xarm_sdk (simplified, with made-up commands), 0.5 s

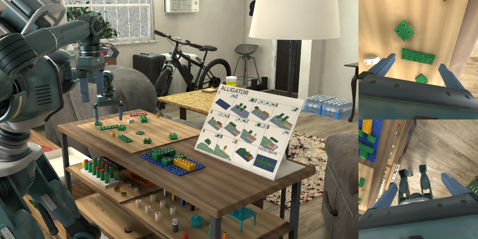R 332 -120 327, 0 0 -100, 0 -100 0, 110. L 130 531 55, -1 0 -100, -79 -61 1, 110. Base. Camera 825 -1292 590, -18 95 -27, 98 18 -1
right.set_servo_cartesian([331.6, -119.9, 327.0, -180.0, 0.0, 0.0])
right.set_gripper_position(850)
left.set_servo_cartesian([130.2, 530.7, 55.2, 179.4, 0.1, -52.6])
left.set_gripper_position(849)
base.move(0.0, 0.0, 0.0)

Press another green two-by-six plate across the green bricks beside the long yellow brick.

right.set_servo_cartesian([331.4, -119.9, 327.0, -180.0, 0.0, 0.0])
left.set_servo_cartesian([130.4, 530.1, 35.6, 179.4, 0.2, -52.5])
base.move(0.0, -0.1, 0.0)
